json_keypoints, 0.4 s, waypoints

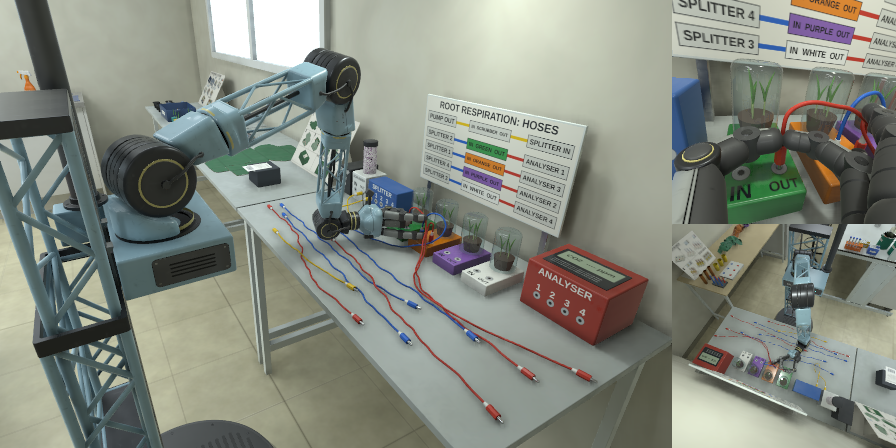R 830 137 79, 96 -29 -2, -29 -96 7, 0, tips 0 -13 158, 30 95 176, 0 8 161, -30 95 176. Base. Camera -23 -839 659, 46 78 -43, 86 -51 0
{"arm": {"points": [714.7, 171.2, 81.5, 832.4, 146.3, 78.5, 826.7, 127.1, 79.8], "thumb": [0.0, -13.1, 158.5], "index": [30.3, 95.1, 175.8], "middle": [0.0, 8.4, 160.9], "ring": [-30.3, 95.1, 176.1]}, "base": [0.0, 0.0, 0.000]}

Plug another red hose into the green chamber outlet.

{"arm": {"points": [711.4, 171.1, 76.1, 829.2, 146.1, 72.4, 823.4, 127.0, 73.8], "thumb": [0.0, -1.2, 150.9], "index": [30.3, 94.8, 176.0], "middle": [0.0, -10.4, 148.2], "ring": [-30.3, 94.9, 176.2]}}
